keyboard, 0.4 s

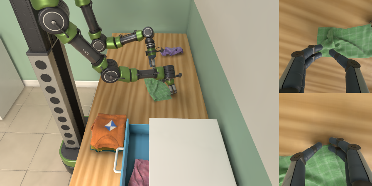R 212 965 1079, 29 95 6, 19 0 -98, 16, tips 0 -18 145, 12 17 146, -12 14 145. L 85 888 1252, 10 100 0, 15 -2 -99, 17, tips 0 17 145, 12 -16 146, -12 -16 146. Base. Camera 1765, -1 67 74, 100 1 0

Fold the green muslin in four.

R> d1 s21 z3 middle 0 2 2 L> x1
